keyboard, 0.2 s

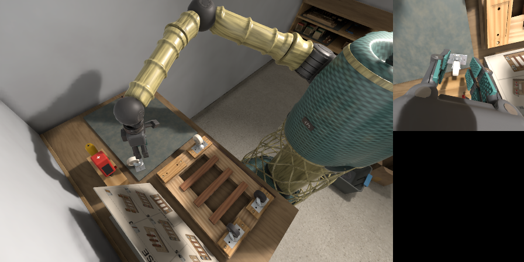R -171 662 367, -1 100 0, 25 0 -97, 46. Base. Camera 1652, 6 81 58, 100 -8 0

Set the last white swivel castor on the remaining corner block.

> a7 f7 s2 q7
